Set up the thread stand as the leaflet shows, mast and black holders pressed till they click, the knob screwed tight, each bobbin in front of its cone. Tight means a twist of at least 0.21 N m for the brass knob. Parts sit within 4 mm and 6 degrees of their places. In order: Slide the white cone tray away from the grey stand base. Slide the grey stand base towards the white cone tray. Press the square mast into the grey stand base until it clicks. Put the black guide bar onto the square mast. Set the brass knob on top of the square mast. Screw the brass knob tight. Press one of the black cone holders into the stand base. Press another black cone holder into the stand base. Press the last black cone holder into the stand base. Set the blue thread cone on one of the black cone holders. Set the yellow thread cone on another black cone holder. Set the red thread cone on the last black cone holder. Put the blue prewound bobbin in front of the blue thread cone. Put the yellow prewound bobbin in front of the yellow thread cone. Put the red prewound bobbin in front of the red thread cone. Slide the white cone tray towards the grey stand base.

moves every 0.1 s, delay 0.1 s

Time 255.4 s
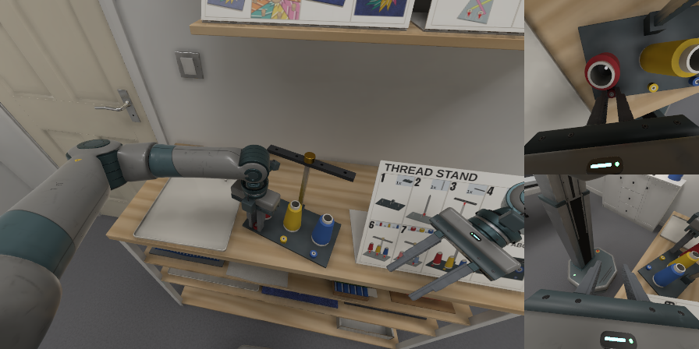C545 R572622293428564473465500594049e666554243 L495653346500600500587500450018e411582341 E506545

hold
hold
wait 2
L494495489
L492492478500500500529
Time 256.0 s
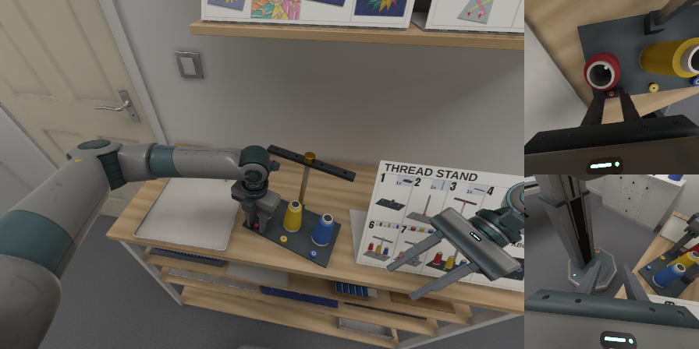C545 R572622293428564473465500594049e666554243 L495654346500600500587500450032e411582341 E506545

L502491465
L518494458500499500540
L533499457500499500527
L540504462500499500523
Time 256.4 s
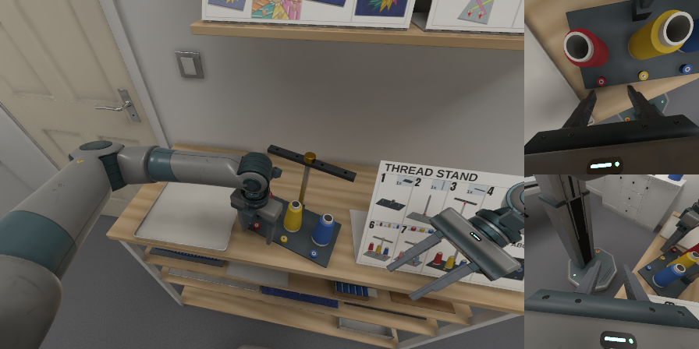C545 R572622293428564473465500593049e666554243 L498651336500600500587500451087e412583341 E506545

L539508471500500500500
L533510480500500500503e539510503
L524510487
L517508492
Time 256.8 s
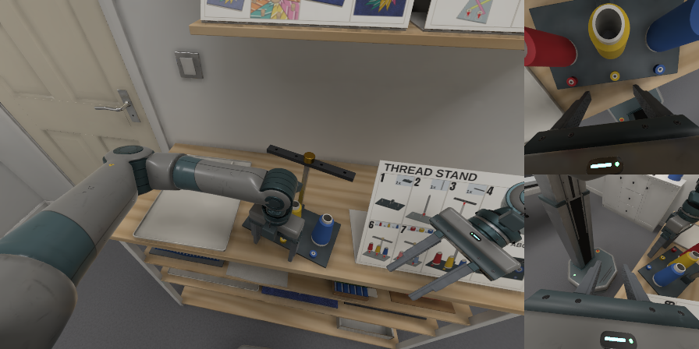C545 R572622293428564473465500594049e665554243 L509654327499600500587501451100e425587343 E506545

L512505499
L509502505
L508500511
L509500515500499500500
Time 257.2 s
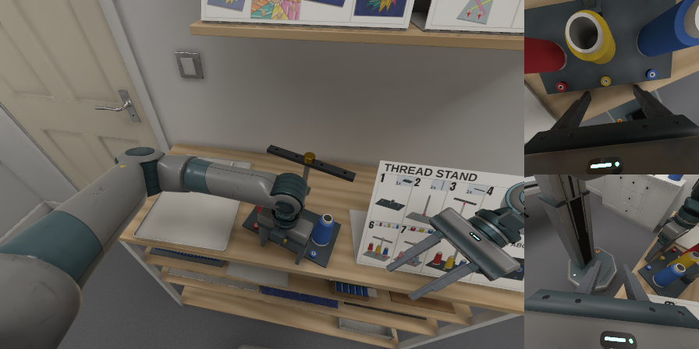C545 R572622293428564473465500593049e666554244 L514656327500600500587500451100e430589343 E506545

L512499519500497500500
L518499527501495499500
L523500536502493499500
L526500542503491498500
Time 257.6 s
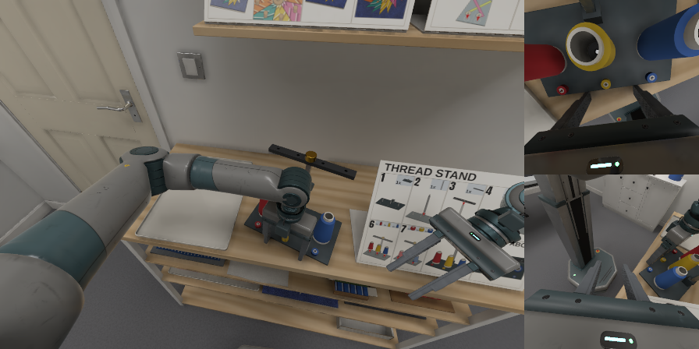C544 R572622293428564473465500593049e667554246 L517656331498600497588500452100e434589345 E506545

L526500544504491498500
L525500545505491498500
L524500546506491498500
L522499545506492498500
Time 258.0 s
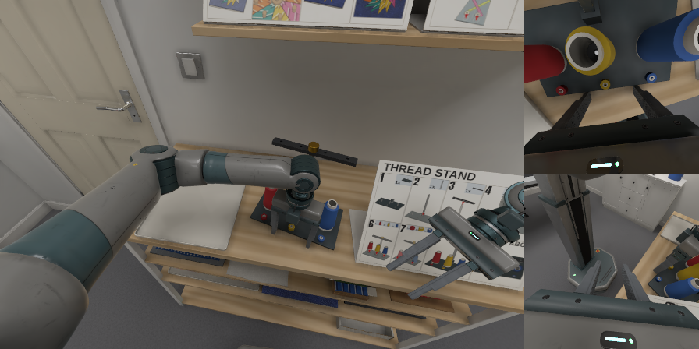C545 R572622294428564473465500594049e666554246 L523656340498600495592500460100e439588345 E506545

L520499546505492498500
L520499547505493498500
L519499548505493497500e515492502
L518499546505493498500e516491502
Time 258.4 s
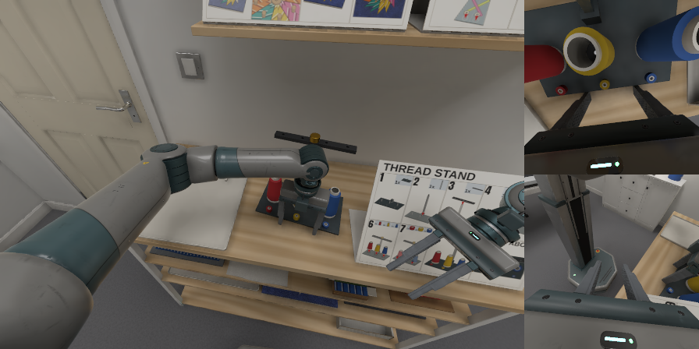C545 R572622294428564473465500594049e666554245 L529656349497600495594501467100e446587345 E506545

L517499548506492497500e516491502
L516499548506492498500
L515499549506492498500
L513499548506492498500
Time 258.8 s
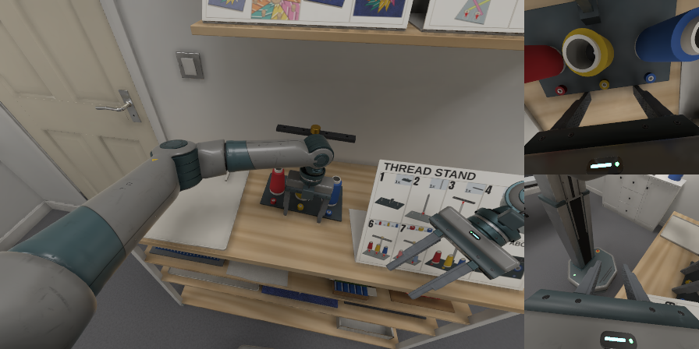C545 R572622294428564473465500594049e666554245 L534656359498600495597501474100e452585346 E506545

L512499550506492498500
L511499548505492499500
L509500545505493499500
L506500538505494499500
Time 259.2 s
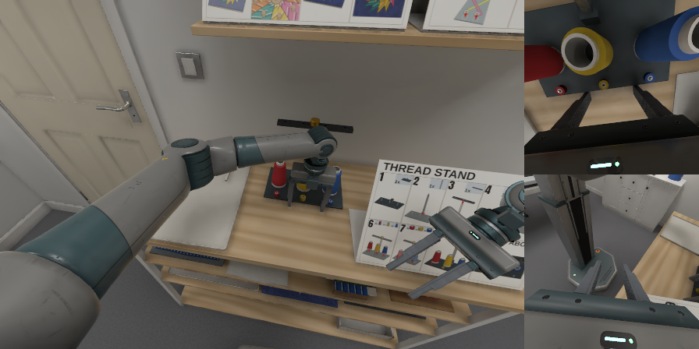C544 R572622294428564473465500594049e666554246 L538656370498600496598501481100e458583345 E506545

L503500529
hold
hold
hold
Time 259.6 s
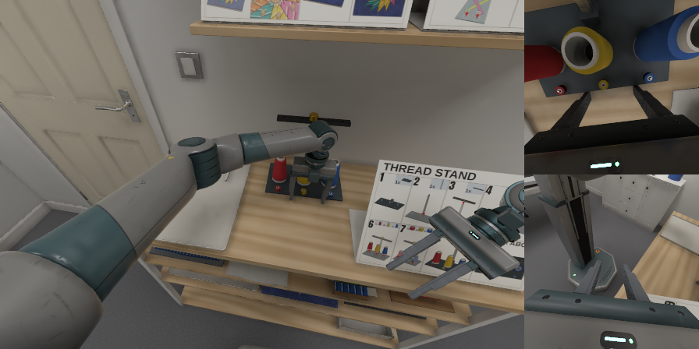C545 R571622293428564473465500594049e665554245 L540656375499600497599501485100e462582344 E506545

hold
L495498497
L490496489502500499479
L475494487
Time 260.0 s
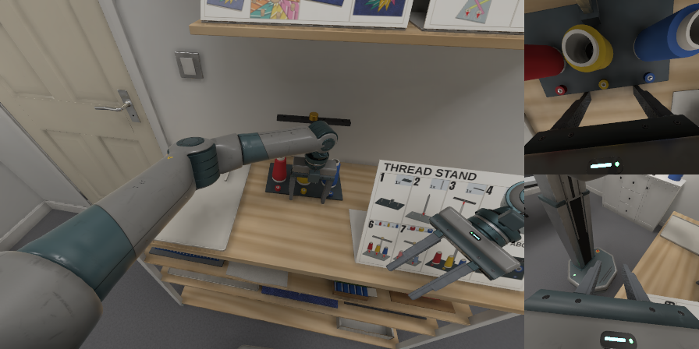C545 R571622293428564473465500594049e665554244 L539656375499600499599501485100e461582343 E506545

L459494488501501497460e450502506
L444494495500501497476e438500505
L436495501499500496473e432499503
L433496505499500496500
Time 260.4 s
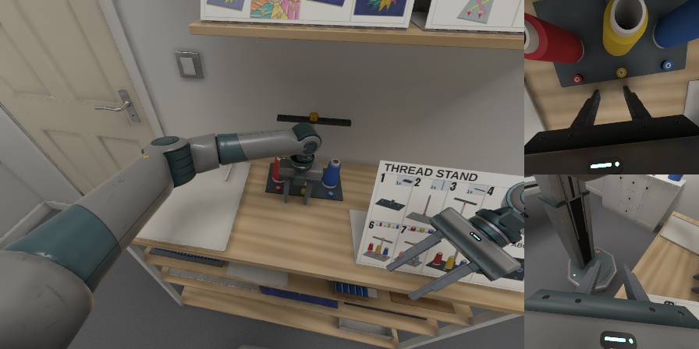C545 R571622292428564473465500594049e665554243 L527654372502600500599498484040e447583345 E506545

L432497508499500496477
L432497509499500497500
L435497514499500497493
L452497529
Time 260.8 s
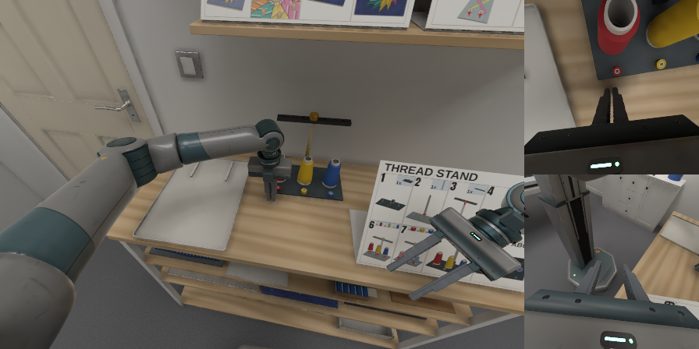C545 R572622292428564473465500594049e666554243 L508654374506600500599494484007e425583344 E506545

L471498545499500498500
L491500557
L504501561e540491510
L510502557e548491510
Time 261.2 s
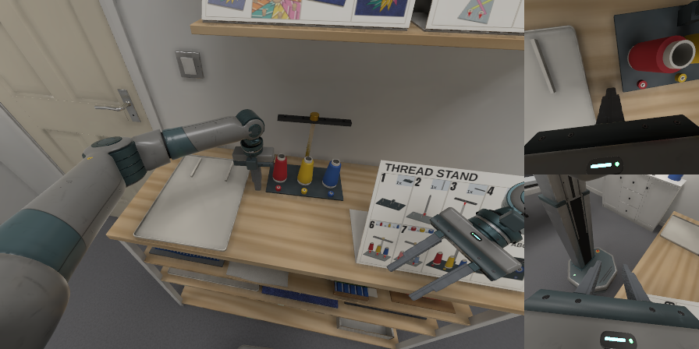C545 R572622293428564473465500594049e666554243 L497653389508600498598491485000e419582343 E506545

L512503548e549492508
L510505534
L508506522
L509504511
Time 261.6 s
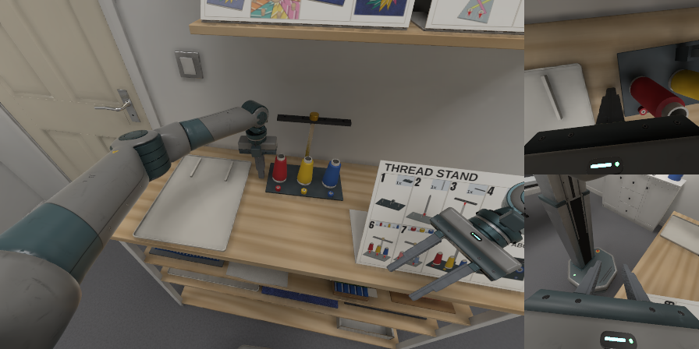C545 R572622292428564473465500594049e665554243 L500655404508600497598491485000e432579346 E506545

L511501504
L515500499
L517499497
L521499496
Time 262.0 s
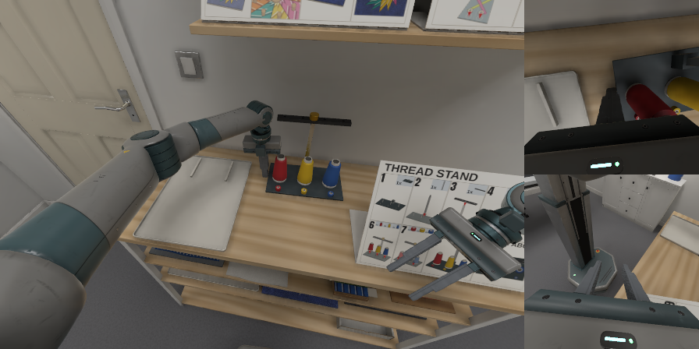C545 R572622292428564473465500594049e666554243 L504656406508600498598492485000e438580346 E506545

L529499495
L538499493
L546499492
L553499490
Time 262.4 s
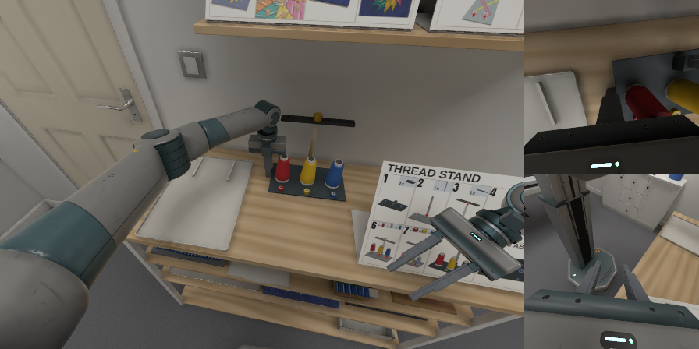C545 R572622293428564473465500593049e667554243 L508656406504600499599496486000e446579346 E506545

L557499488
L559499487
L557498487
L546498489
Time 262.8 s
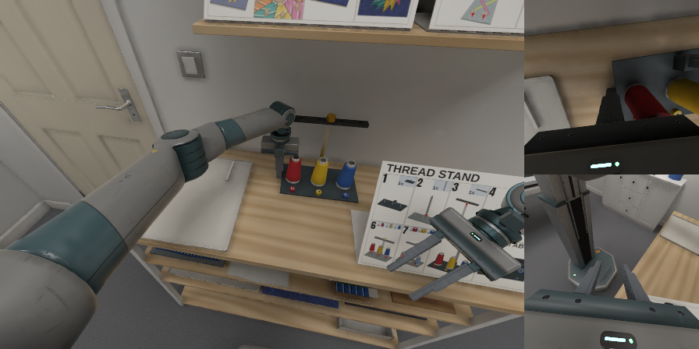C545 R572622292428564473465500593049e667554243 L520656404504600498599495485000e456579345 E506545

L530498492
L518498494
hold
L510498496
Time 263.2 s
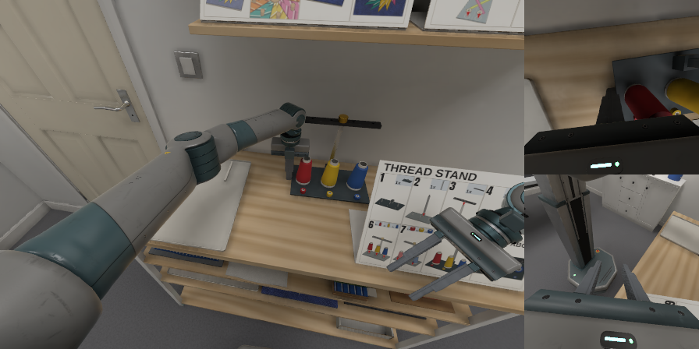C545 R572622292428564473465500594049e666554243 L527656402506600499599494485000e462579344 E506545

hold
hold
hold
L496494496e488497503
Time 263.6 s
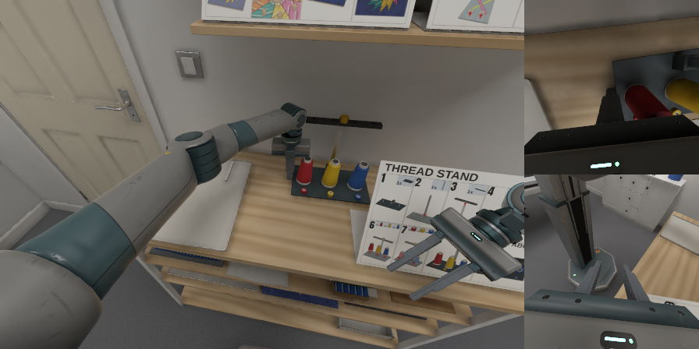C545 R572622292428564473465500594049e666554243 L527656402506600499599494485000e463579344 E506545

L484490494500500497510
L467486484500500498507
L454483472500500500505
L445484462500500502500
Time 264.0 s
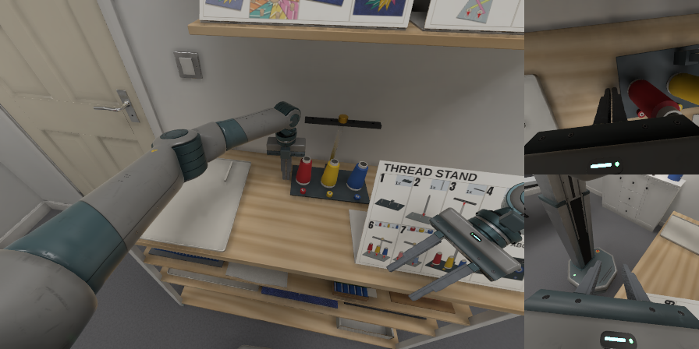C545 R571622292428564473465500594049e665554243 L523655401508600499598492484004e454579345 E506545

L443486455500500503506
L443486452e427498495
L443486450499501503505
L443486450499501503500
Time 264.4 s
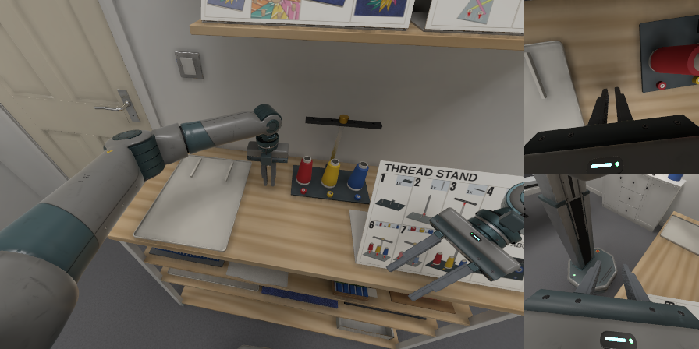C545 R572622292428564473465500594049e666554243 L505649387505600501599495484021e429579345 E506545

L443486450499501504504
L447488454
L454489460499500503500
L465492469
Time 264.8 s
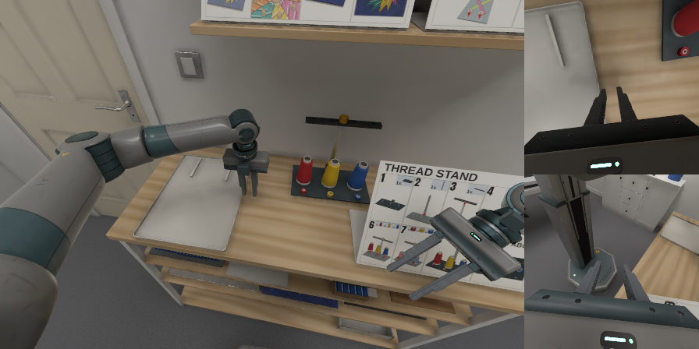C545 R572622292428564473465500594049e666554243 L488645372502600501599498483025e409577342 E506545

L475494478499500502500
L485499487
L492503494
L497505497499500501500
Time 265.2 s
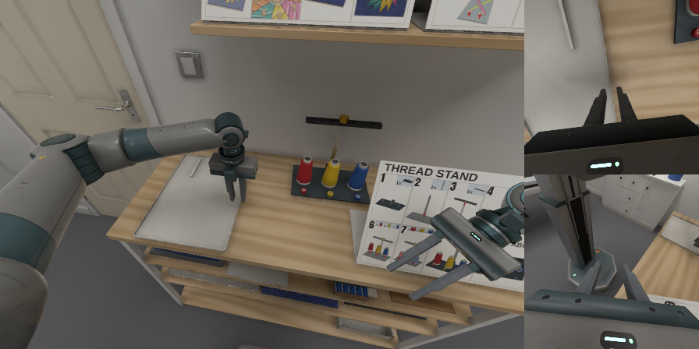C545 R572622293428564473465500594049e666554243 L480644366500600501599500483025e399577338 E506545

L498505499
hold
hold
hold
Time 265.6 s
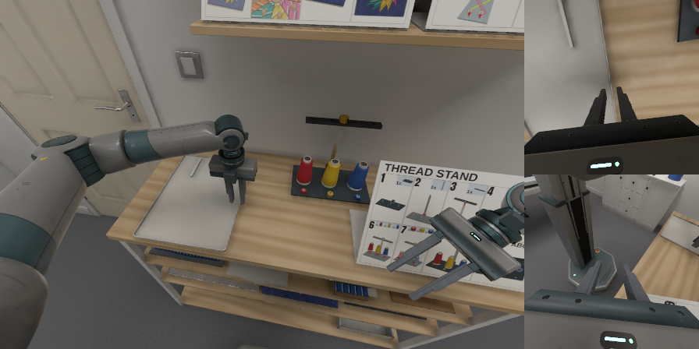C545 R572622293428564473465500594049e666554243 L480645365499600500599501483025e399578338 E506545

hold
L499509499
L499518500e501506499
L499524500
L499522500
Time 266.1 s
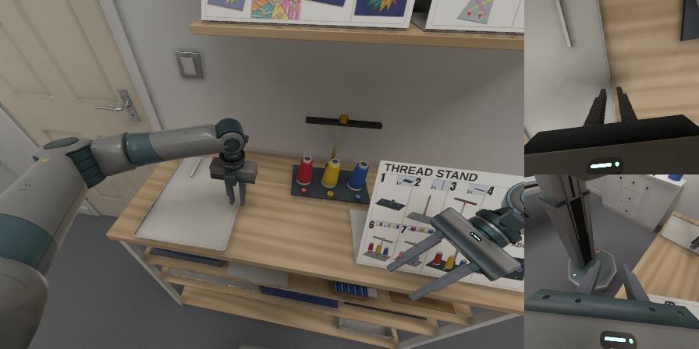C545 R572622293428564473465500594049e666554243 L480649365499600500599501483025e399579338 E506545

L499518500
L499513499
L499508499
hold
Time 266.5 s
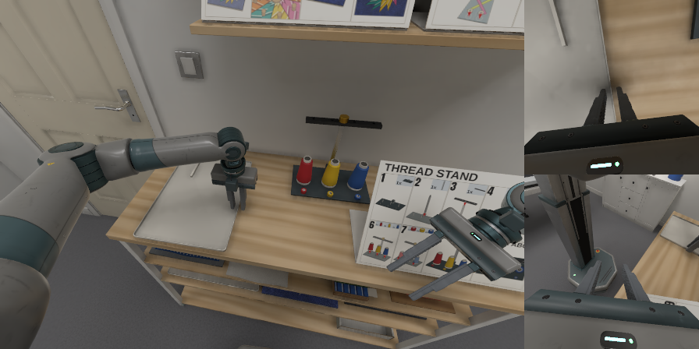C545 R572622293428564473465500594049e666554243 L480654366499600500599501483025e400581337 E506545

hold
L499499499500500499475
hold
L499499499
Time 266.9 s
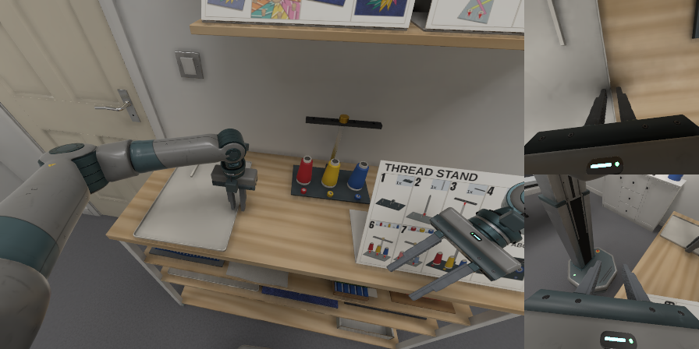C545 R572622293428564473465500594049e666554243 L480655366500600500599500483007e400582337 E506545

hold
L501499499
L509499499
L519499498
L527499498
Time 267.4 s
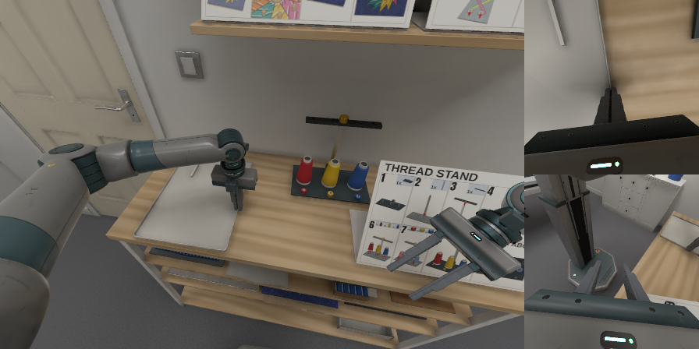C545 R572622293428564473465500594049e666554243 L480655366500600500599500483003e400582337 E506545

L531499498
L532499498
L533499497
L532499497
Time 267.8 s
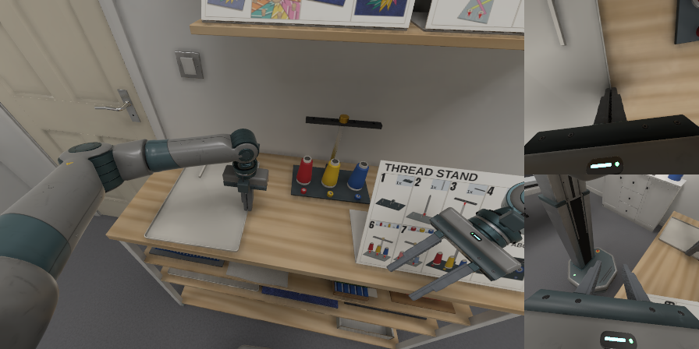C545 R572622293428564473465500594049e666554243 L489655365500600500599500484003e408583340 E506545

L533499497
L533499497
L533499498
L533499498e533500506
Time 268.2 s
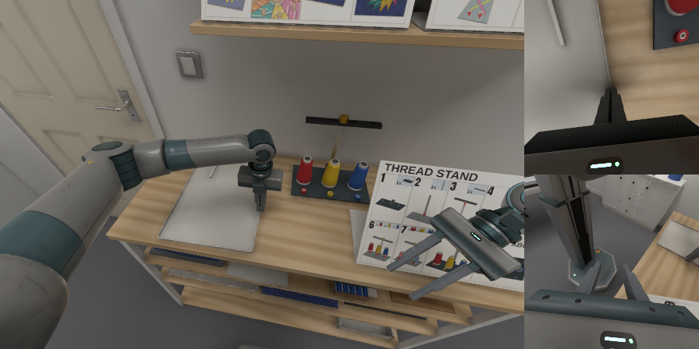C545 R572622293428564473465500594049e666554243 L500655365500600500599500484003e418584342 E506545

L533499498e533498506
L533499497
L532499497
L527499497
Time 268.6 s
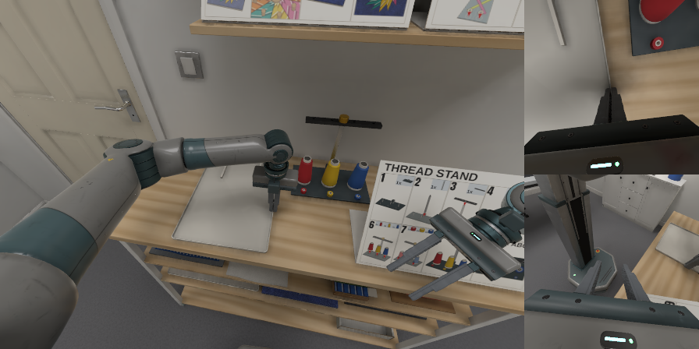C545 R572622293428564473465500594049e666554243 L511655364500600500599500484003e428584344 E506545

L520499498
L512499498
L505499499500501500521
hold
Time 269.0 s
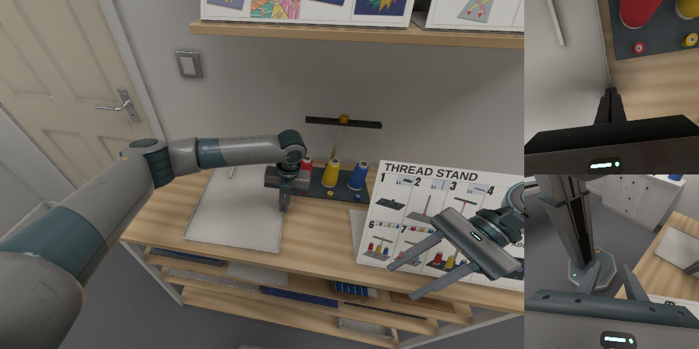C545 R572622293428564473465500594049e665554243 L518655364500600500599500484003e435584345 E506545

hold
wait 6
L498499499
hold
hold
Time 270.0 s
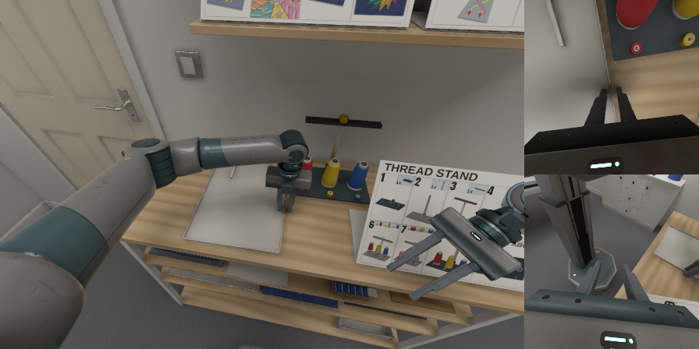C545 R572622293428564473465500594049e666554243 L519655364500600500599500483024e436584345 E506545

hold
hold
L498487499
L494474496500500500510
L482464489
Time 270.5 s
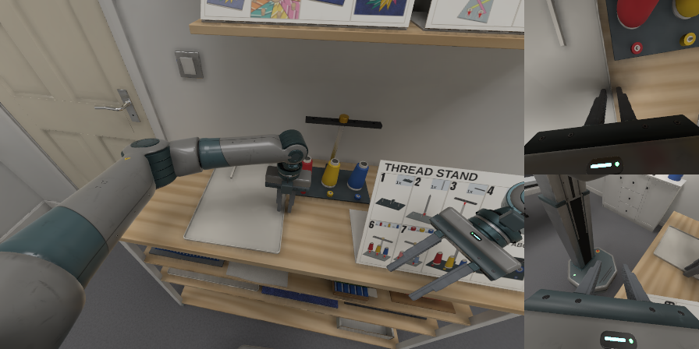C545 R572622293428564473465500594049e666554243 L519654363500600500598500483024e436584345 E506545

L469461481500500500509
L457462474
L451464470500500500510
L449466468e449484494
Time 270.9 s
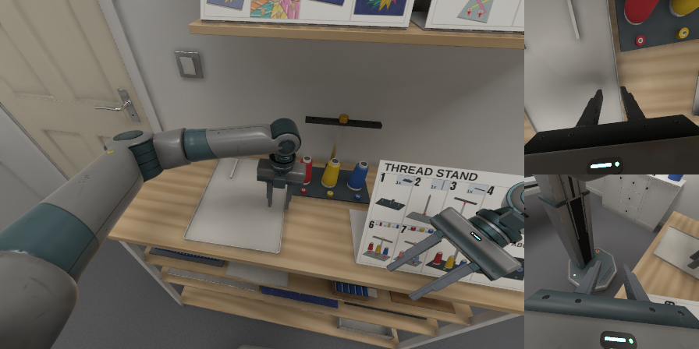C545 R571622292428564473465500594049e665554243 L511643359500600500599500483043e427579345 E506545

L448467468500500500509e450483492
L449468468e451483490
L450468469499500501506e452483489
L454471471e459483489
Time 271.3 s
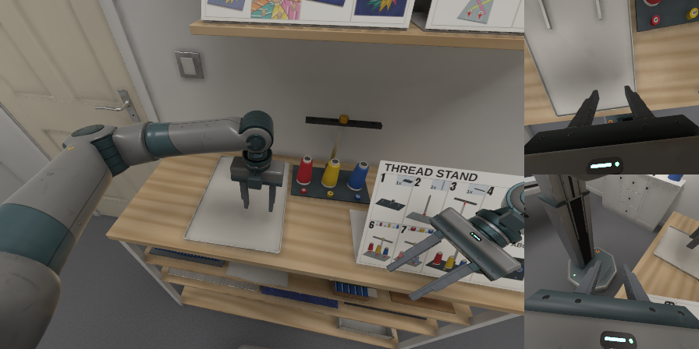C545 R572622293428564473465500594049e666554243 L495633350501600501599500483062e411574343 E506545

L460475475
L470481481
L479487487
L488493492
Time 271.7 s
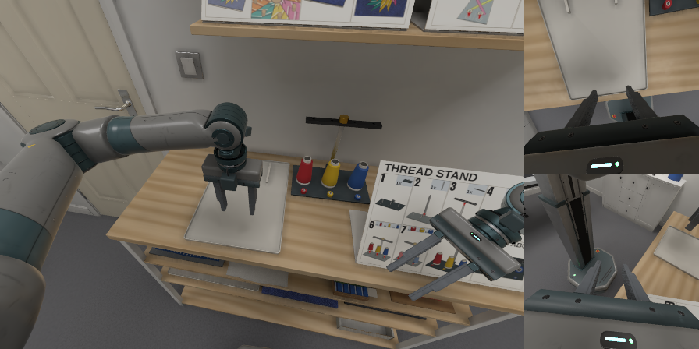C545 R572622293428564473465500594049e666554243 L483624342500600501599500483068e399569340 E506545

L494497496499500500503
L497498498
hold
hold
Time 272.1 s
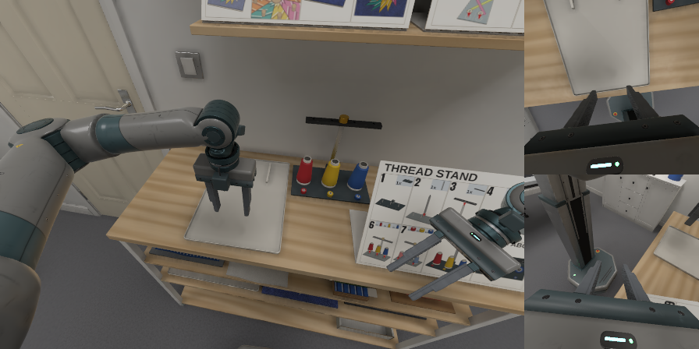C545 R572622293428564473465500594049e666554243 L480623340500600500598500483071e396568339 E506545

hold
hold
hold
hold
